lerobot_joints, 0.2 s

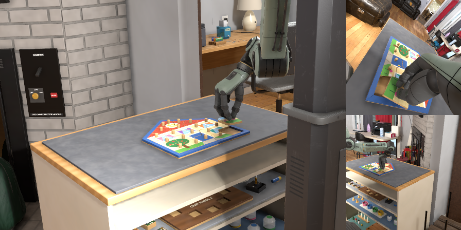R joints 35 16 76 35 -106 -109, 486 -156 76, 1 0 -100, 18 98 0, 2, tips 19 45 149, 31 66 150, 8 68 150, -13 49 76. Torso joints 836. Base. Camera -801 851 615, 82 -48 -31, -52 -85 -5
{"j1.pos": 35.0, "j2.pos": 15.8, "j3.pos": 76.4, "j4.pos": 35.0, "j5.pos": -106.0, "j6.pos": -109.2, "grip.pos": 2, "thumb_x.pos": 19.3, "thumb_y.pos": 45.3, "thumb_z.pos": 148.6, "index_x.pos": 30.9, "index_y.pos": 65.9, "index_z.pos": 150.1, "middle_x.pos": 7.6, "middle_y.pos": 68.0, "middle_z.pos": 149.7, "ring_x.pos": -13.3, "ring_y.pos": 49.4, "ring_z.pos": 75.7, "t1.pos": 836.5, "forward.pos": 0.0, "left.pos": 0.0, "turn_left.pos": 0.0}

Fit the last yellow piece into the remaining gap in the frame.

{"j1.pos": 33.7, "j2.pos": 15.5, "j3.pos": 76.3, "j4.pos": 33.2, "j5.pos": -109.1, "j6.pos": -114.3, "grip.pos": 0, "thumb_x.pos": 19.5, "thumb_y.pos": 47.5, "thumb_z.pos": 148.0, "index_x.pos": 30.5, "index_y.pos": 64.6, "index_z.pos": 149.9, "middle_x.pos": 7.6, "middle_y.pos": 67.0, "middle_z.pos": 149.8, "ring_x.pos": -13.3, "ring_y.pos": 49.0, "ring_z.pos": 76.0, "t1.pos": 836.5, "forward.pos": -0.2, "left.pos": 0.0, "turn_left.pos": 0.0}
